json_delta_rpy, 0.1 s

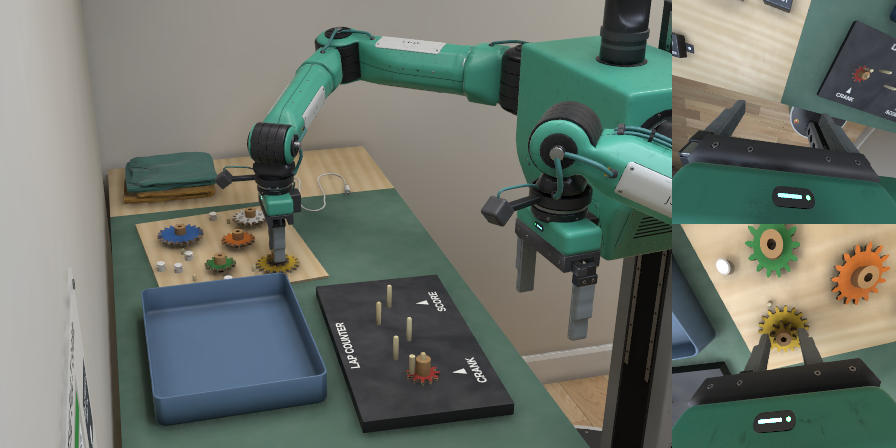R 571 -261 839, 0 -1 -100, -11 -99 1, 41. L 419 425 1058, 0 0 -100, 0 -100 0, 110. Base. Camera 982 1292 1630, -29 -86 -42, -95 33 -1

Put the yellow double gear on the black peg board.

{"right": {"position": {"x": -0.1, "y": 0.6, "z": -0.3}, "rotation": {"roll": 0.0, "pitch": 0.1, "yaw": 0.0}, "grip": 0.01}}
